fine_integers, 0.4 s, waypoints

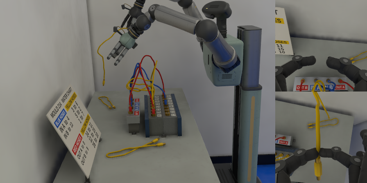R 609 -95 488, 46 0 -89, 23 -96 12, 0, tips 0 -13 129, 23 78 145, 0 3 131, -23 77 146. L 676 295 402, 70 -10 -70, -4 -99 11, 17, tips 0 18 129, 23 -103 129, 0 -17 131, -23 -102 129. Base. Camera 520 1974 726, 2 -95 -30, -100 -1 -5
60866,-9529,48817,29644,3945,7171,0,0,-1326,12926,2303,7809,14541,0,313,13068,-2303,7727,14553,67626,29535,40231,27968,64,11582,1695,0,1803,12881,2303,-10276,12905,0,-1661,13095,-2303,-10243,12936,0,0,0

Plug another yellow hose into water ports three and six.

60748,-9678,51133,29494,3964,7329,31,0,468,11584,2303,7774,14556,0,-2344,10728,-2303,7716,14575,67603,29562,40230,27966,64,11580,1773,0,1861,12954,2303,-10217,12941,0,-1677,13095,-2303,-10271,12910,-19,-4,0
